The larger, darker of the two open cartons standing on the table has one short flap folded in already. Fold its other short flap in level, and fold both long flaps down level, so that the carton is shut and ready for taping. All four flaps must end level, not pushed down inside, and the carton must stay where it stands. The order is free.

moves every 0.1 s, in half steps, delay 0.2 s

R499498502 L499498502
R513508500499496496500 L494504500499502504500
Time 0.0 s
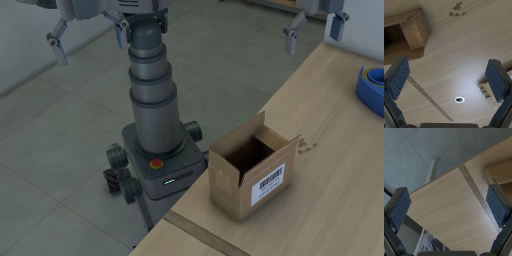C542 R456598410500600500592500540096e382558442 L558613432500600500592500540096e584579505

R534526499499490489500 L484516497496504511500
R556544496500486481500 L479526493494504517500
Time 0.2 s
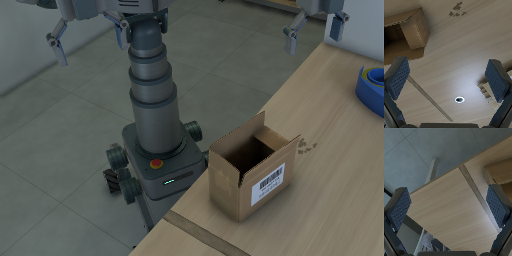C542 R457599410501600499591499541096e383558441 L558613432499600500592501539096e584579505

R570556492500484477500 L478530490493506521500
R575560492498480474500 L476530490493506521500
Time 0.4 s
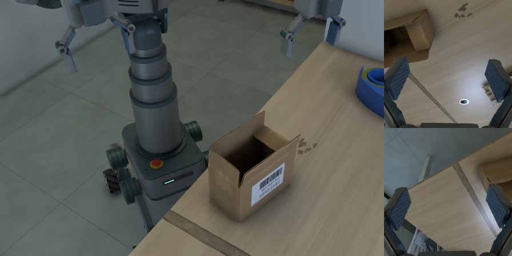C542 R463604409508600500589493546096e384561439 L555616431493600498592507538096e585582505

R577560493499480472500e524536472 L474530491493506521500
R576560494499480472500 L473530493495506521500
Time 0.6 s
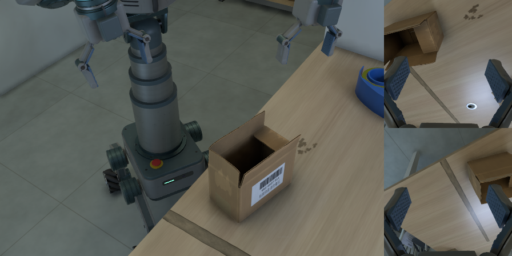C542 R471611408516599500584486552096e386565436 L553620430485599496592515535096e586585506

R576558494498480474500 L475528492495506521500
R568552494498482476500 L477528492493506519500
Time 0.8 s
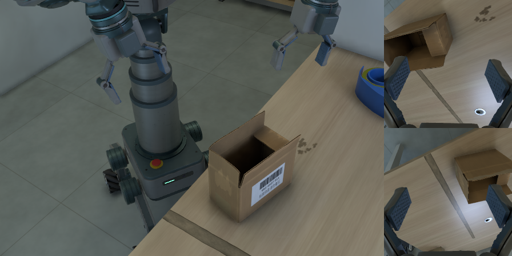C542 R479618407526597502578478559096e389568433 L550624428477597495592523532096e587589506

R555544494499486478500 L479524493494504517500
R535526497499492485500 L484514497496504511500
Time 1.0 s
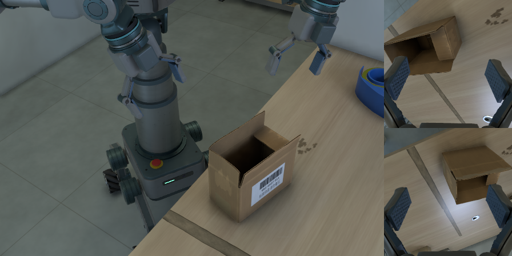C542 R485623406532595503573474563096e391571431 L548626427471596494591529530096e587591506

R515508501 L492504499498502506500
hold
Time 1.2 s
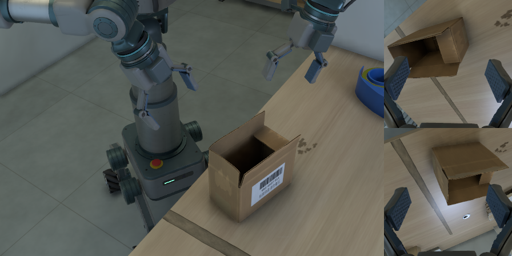C542 R491628405538593505568469566096e393575429 L546629427466594493589535529096e588594506

hold
hold
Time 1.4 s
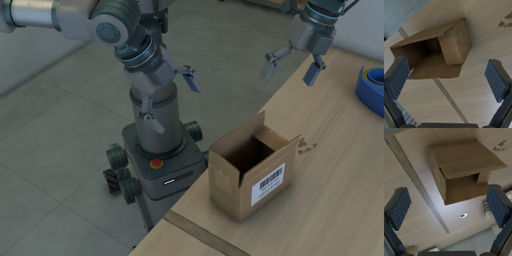C542 R492628405539592504567468567096e393576429 L545629426464593493589536528096e588595506

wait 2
R497494503 L498496506
hold
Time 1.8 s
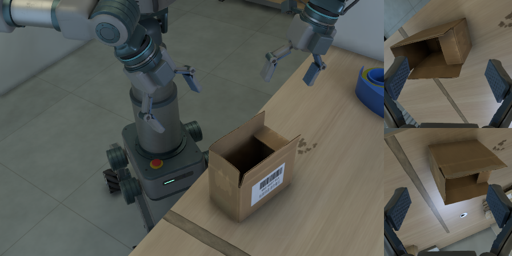C542 R492628405539592504567468567096e393576429 L546629426464593493589536528096e588595506

hold
hold
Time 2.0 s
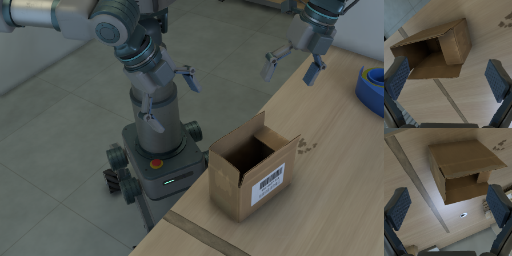C542 R491628405539592504567468567096e393576429 L545629427465593493589536528096e588595506

R512514485499504497478 L505522498496504499478
R522532465499508497460e531514490 L511548493490508499460
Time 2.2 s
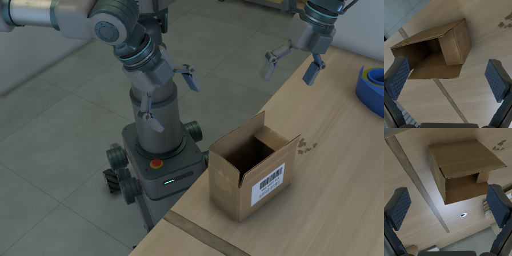C542 R491628405539592504567468567096e393576429 L545629427465593493589536528096e588595506

R529544453499512497460 L514564490487510500460
R530542449497512497460 L517564489487510500460e506530506
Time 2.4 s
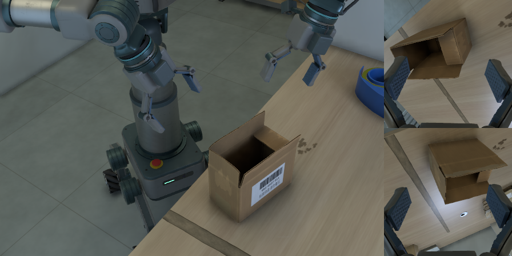C542 R492629404540591503568468566093e394577428 L546631426465593492589536527094e589596506

R529542453495514496461 L513562492487510500461
R530540457496514494460 L511558493486510497460
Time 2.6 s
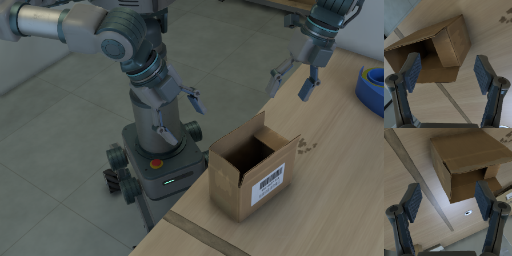C542 R496635397541591501571467562050e400580426 L548640425464593488590538520050e590601508

R531538460496514494500 L507556492486512497500
R532538462496514494500 L502556488485512499500
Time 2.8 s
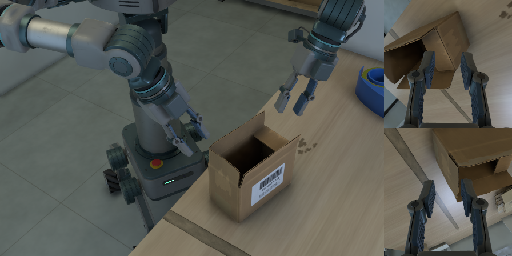C542 R499640392542591498574467559018e403583425 L549647423464592486591538515019e591605509

R535536472495514496500 L499552485487512500500
R533530484495512496500 L494544485488510498500
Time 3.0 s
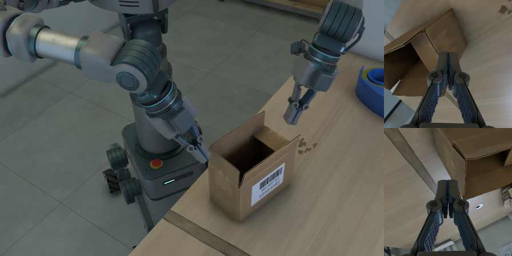C542 R502644388543590496575466557000e405584424 L550652423464592483592538510000e591607509

R529514502497508497500 L492522491
R524502517e527496501 L492504497
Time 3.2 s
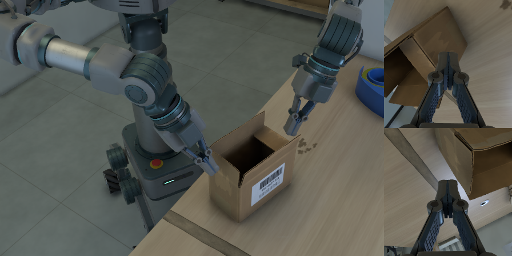C542 R507649384544589492578466553000e411588424 L550660420463591480592539503000e591612509

R521494520
R517496519
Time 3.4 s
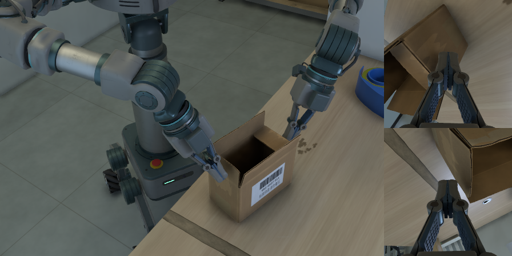C542 R509651384545589490579466551000e412588423 L549662419463590479592538501000e590612509

R515502518
R516504516
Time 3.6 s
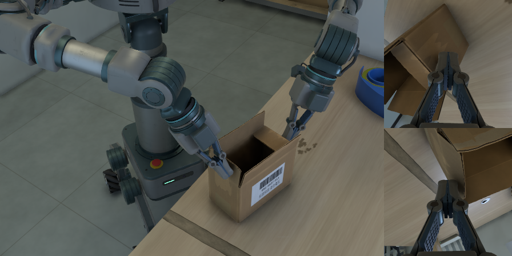C542 R512650386545589489579466551000e414586424 L549662419463590478592538501000e590612509

R515506518
R515506518
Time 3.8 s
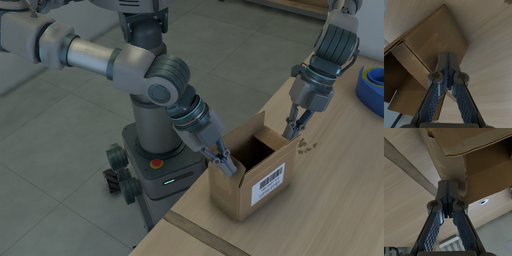C542 R514651388545589490579466551000e416586424 L549662419463590479592538501000e590612509

R517506519
R519506519
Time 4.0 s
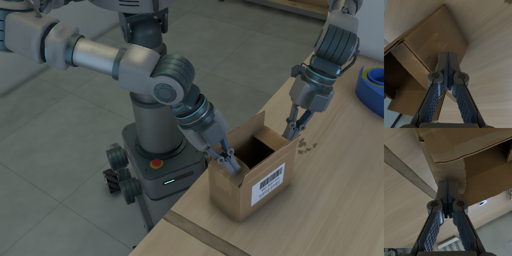C542 R516652389545589490579466551000e417586424 L549662419463590479592538501000e590612509

R514506515
R508504509
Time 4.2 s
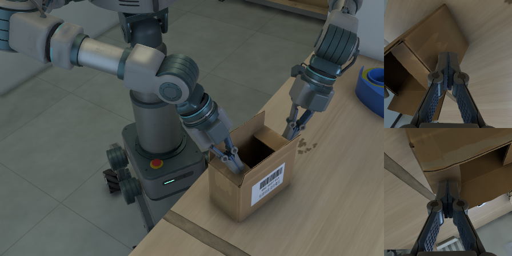C542 R518653391545589490579466551000e419586424 L549662419463590478592538501000e590612509

R502500505
hold
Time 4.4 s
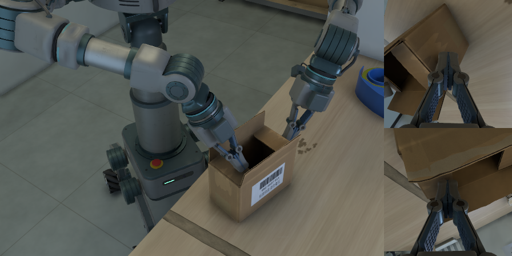C542 R520654393545589490579466551000e421587424 L549662419463590478592538501000e590612509

hold
hold
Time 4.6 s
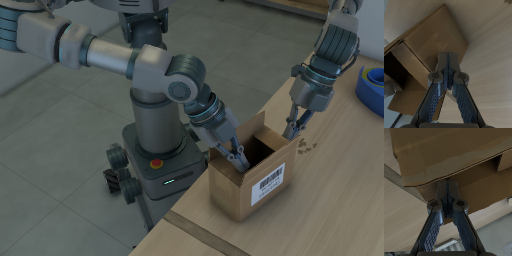C542 R520654393545589490579466551000e421587424 L549662419463590478592538501000e590612509

hold
L497496501
R497496503
hold
R497496501
hold
R497494503 L500494500
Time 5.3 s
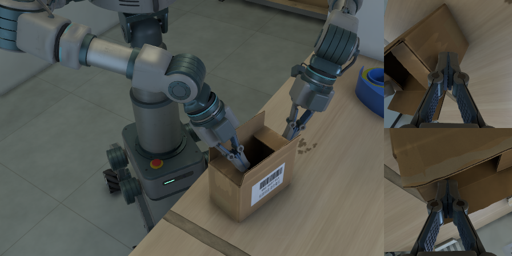C542 R520654393545589489579466551000e421587424 L549662419463590478592538501000e590612509

R494478511 L519484494497502503500
R492460518 L537474483494502506500
R488450528 L541466468491502508500
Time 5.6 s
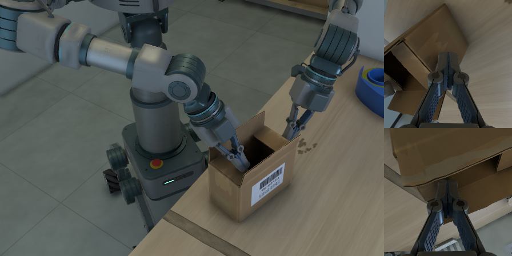C542 R520653394545589490579466551000e420586424 L550661419463590478592538501000e590612509

R481448536 L534464450490502509500
R474456544 L518466434490504509500
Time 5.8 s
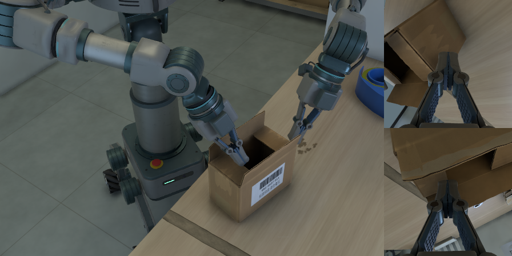C542 R519649396545588489579466551000e418582425 L555658416460588476591541499000e590612508

R470468551e474468508 L499470428491504508500e451492434
R470488555 L476476428489502507500e447492433
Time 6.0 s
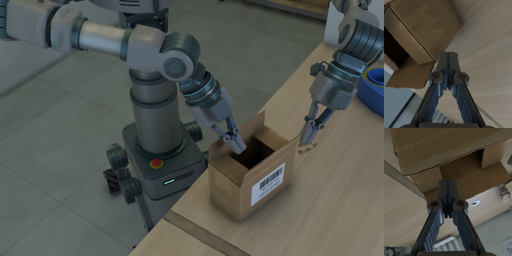C542 R518644399545588489579466551000e416580425 L557655412457587474590544497000e588612506

R475508559 L461480434489502507500
R491526556502500501500 L446486443491502508500
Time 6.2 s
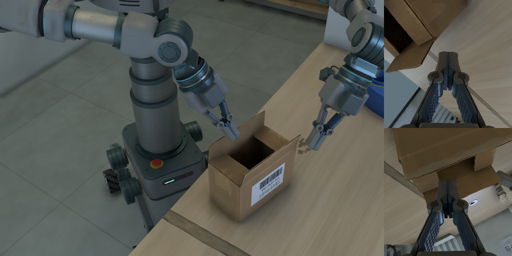C542 R515641404545588489579466551000e413576427 L558653404453584473588547494000e583611499

R508536545 L438492453491502508500
R518534534 L440498471492500506500
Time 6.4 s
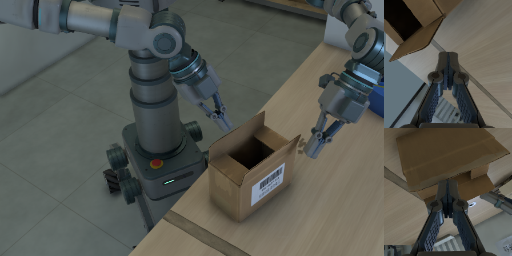C542 R513643412546588489579466551000e411574427 L553650395450581470586550491000e575611491

R520526522 L449500489492500504500
R520512503 L462498506495500502500
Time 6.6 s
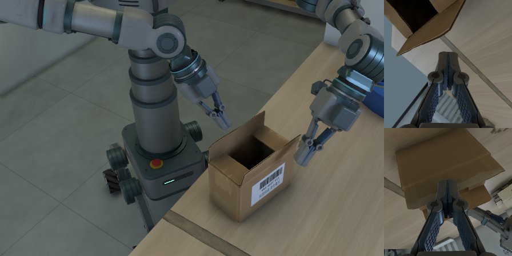C542 R514647416545588489579466551000e414574427 L546650390447579468584552489000e572612488

R520500486 L472494520
R517494481 L478492528499500502500e518498515
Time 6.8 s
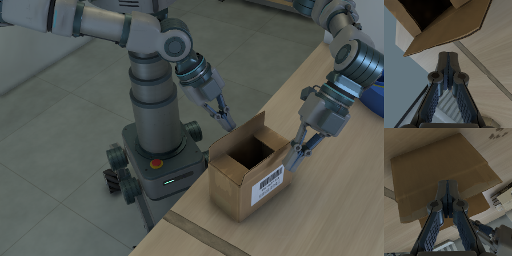C542 R517650417545589490579466551000e416576427 L541651389446577467584553487000e573613489

R514496484 L477492530
R512500485 L478496528
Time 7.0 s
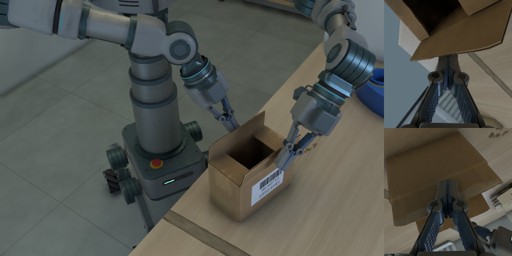C542 R519650415545589490579466551000e418577427 L538650392446577466584553487000e576613491

R511504487 L478502526
R511508487 L481504525
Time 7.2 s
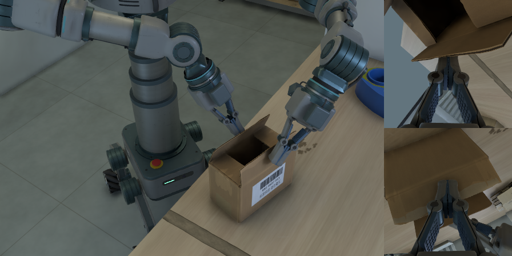C542 R520650414545589490579466551000e419577427 L537650394446577466583554487000e577613492

R510510489 L481504523
R511508487 L486506516
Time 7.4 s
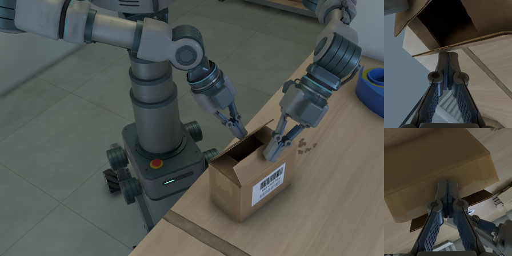C542 R522650412545589490579466551000e420578426 L535650397446577466583554487000e579613494

R509504486 L492508512
R506504489 L496506507
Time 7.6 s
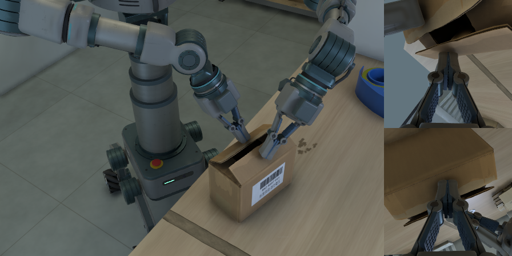C542 R523652411545589490579466551000e421580426 L533651399446577466583554487000e580614496

R504504495 L497506503
R503502499 L497504501
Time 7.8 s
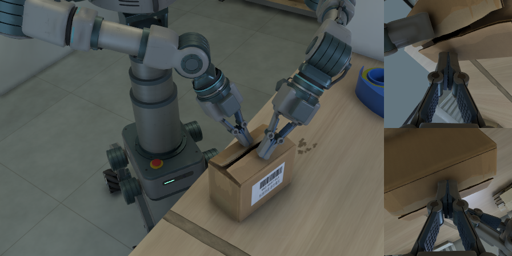C542 R524653409545589490579466551000e423581426 L532652400446577466583554487000e581614497

R500502500 L497502501
L497502501
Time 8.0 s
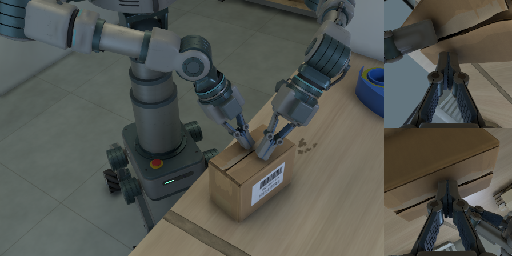C542 R525653408545589490579466551000e423582426 L532653400445577466583554487000e581615497

hold
hold
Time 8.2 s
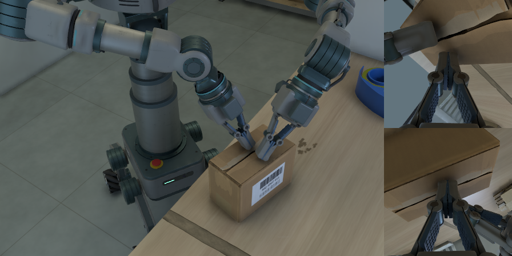C542 R525654408545589490579466551000e423582426 L532653400445577466583554487000e581615497

R484472503e490484503 L510472508
R469446504500500500523 L525446513500500500523
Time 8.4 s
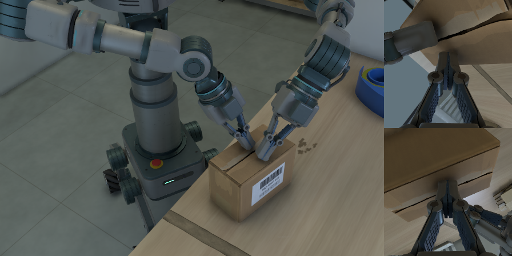C542 R525654408545589490579466551000e424582426 L532653400445576466583554487000e581615497

R462434506 L532432517
R461436508500500500540 L530436519500500500540e509468510
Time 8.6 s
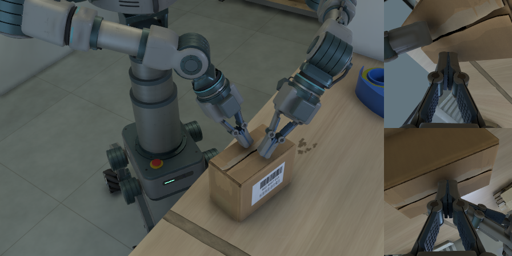C542 R522649408545589490579466551000e420578426 L535648401445577466583554487000e583613498

R460440505500500500540 L530440517500500500539
R461442503500500500540 L535442516501500498540
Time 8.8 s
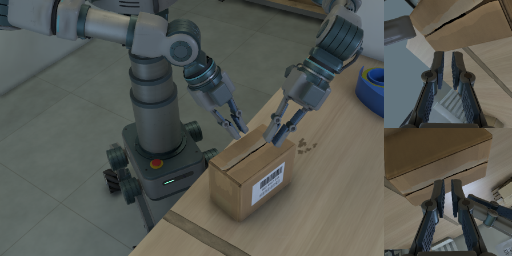C542 R519643409545589490579466551017e418577427 L538643403445576466583554487019e584612499

R458444507499500502528 L537442517502502501526
R458438507500500500530 L537438517500500500532
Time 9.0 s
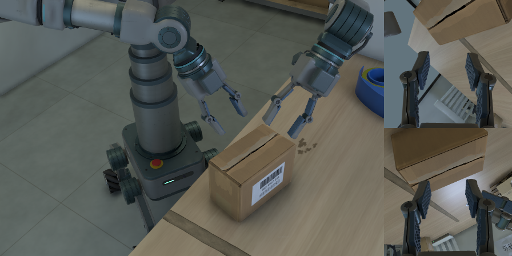C542 R514636409545588489579466551066e410572428 L542636405446577466584554488064e586607502

R458440507 L536442519
R460448505 L532446517
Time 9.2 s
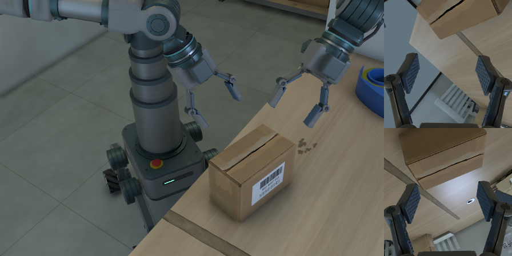C542 R509629410545588489579466551082e405570429 L547629406445577466583554488082e587604503

R475468504 L520466511
R491490501
